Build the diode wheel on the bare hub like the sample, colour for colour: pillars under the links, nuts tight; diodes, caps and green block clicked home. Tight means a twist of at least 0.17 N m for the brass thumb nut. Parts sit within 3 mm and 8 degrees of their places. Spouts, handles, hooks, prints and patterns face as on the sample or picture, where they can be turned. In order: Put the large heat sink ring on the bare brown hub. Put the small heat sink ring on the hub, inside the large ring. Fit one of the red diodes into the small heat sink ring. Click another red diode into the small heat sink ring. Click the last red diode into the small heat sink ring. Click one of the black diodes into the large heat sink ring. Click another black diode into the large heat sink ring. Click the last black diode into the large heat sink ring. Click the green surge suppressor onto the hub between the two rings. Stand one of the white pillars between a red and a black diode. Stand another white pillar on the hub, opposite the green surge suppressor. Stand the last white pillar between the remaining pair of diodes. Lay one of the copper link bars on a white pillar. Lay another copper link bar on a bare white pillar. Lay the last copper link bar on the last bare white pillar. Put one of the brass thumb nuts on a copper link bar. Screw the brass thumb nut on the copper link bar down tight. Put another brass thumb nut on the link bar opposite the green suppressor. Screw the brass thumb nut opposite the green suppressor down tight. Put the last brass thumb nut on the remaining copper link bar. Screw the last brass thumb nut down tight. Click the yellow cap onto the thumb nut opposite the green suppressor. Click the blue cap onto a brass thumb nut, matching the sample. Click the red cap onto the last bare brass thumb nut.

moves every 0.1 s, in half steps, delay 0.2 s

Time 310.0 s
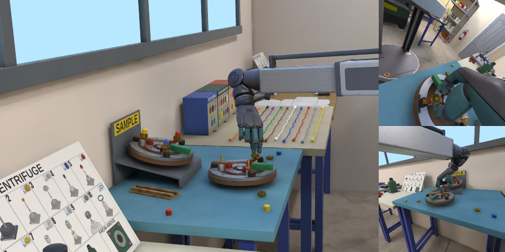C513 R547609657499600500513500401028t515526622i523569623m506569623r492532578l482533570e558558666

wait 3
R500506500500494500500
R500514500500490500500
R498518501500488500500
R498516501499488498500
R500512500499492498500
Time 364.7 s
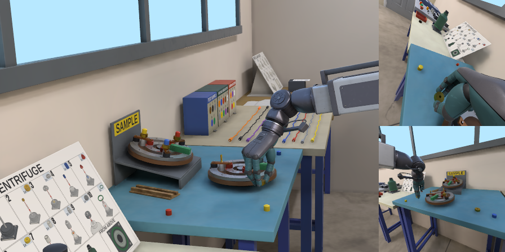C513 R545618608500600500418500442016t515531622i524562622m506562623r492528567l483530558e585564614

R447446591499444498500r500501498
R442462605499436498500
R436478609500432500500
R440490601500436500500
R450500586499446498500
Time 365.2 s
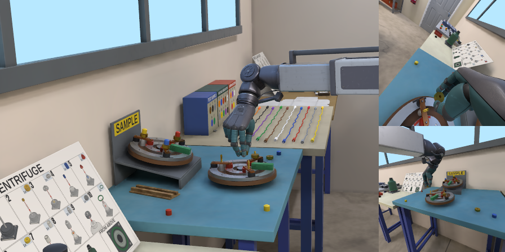C513 R535603625500600500445500416016t515531622i524562623m506562623r492529565l483531556e563552639

R462510565500460500500
R474522542502474499500
R485524524502484499500
R493520511
R499514503500498500500
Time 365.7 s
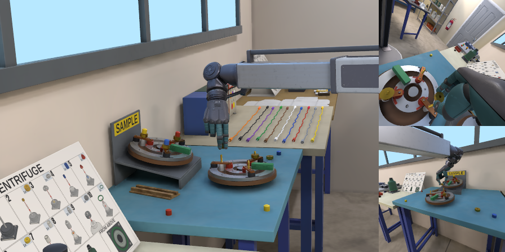C513 R521603649500600500494500400016t515531622i524562623m506562623r492529564l483531556e538553662

R500510500
hold
hold
hold
hold
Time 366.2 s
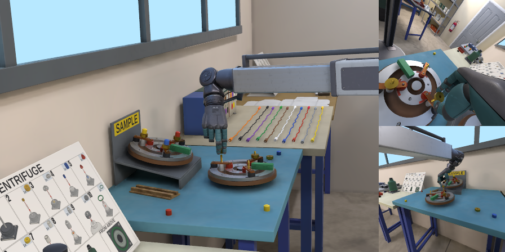C513 R520607651500600500498500400016t515531622i524562623m506562623r492529564l483531556e536556663

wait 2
R498504501
R498508501
R498508501
R498508501
R500510500
R500512500t501517494r499500498
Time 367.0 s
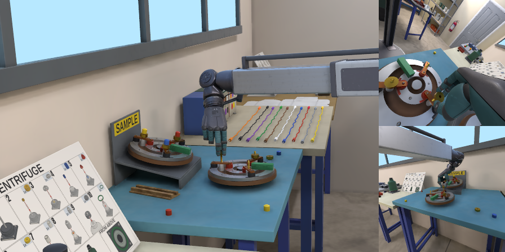C513 R520608651500600500498500400016t515531622i524562623m506562623r492529564l483531556e536557663

R500514500
R500516500
R500514500
R498510501
R498508501
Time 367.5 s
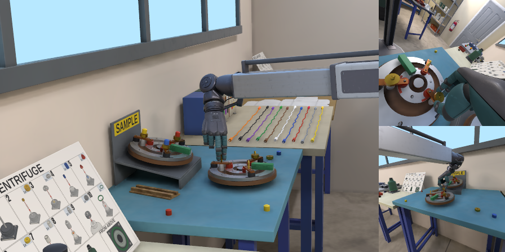C513 R520612651500600500498500400016t515531622i524562623m506562623r492529564l483531556e536560663

hold
hold
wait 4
R498504501500526500500
R498504501500556500500
R501504502500582500500
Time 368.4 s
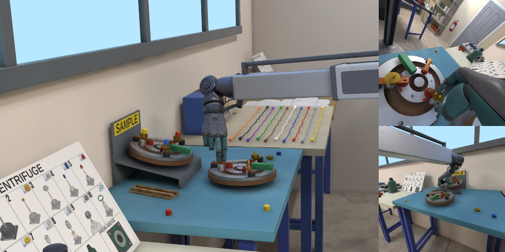C513 R520613651500600500498500400016t515531622i524562623m506562623r492529564l483531556e536562663

R501504502500598500500
R500504500500606500500
R499504503500606500500
R499504503501606502500
R501504502501608502500
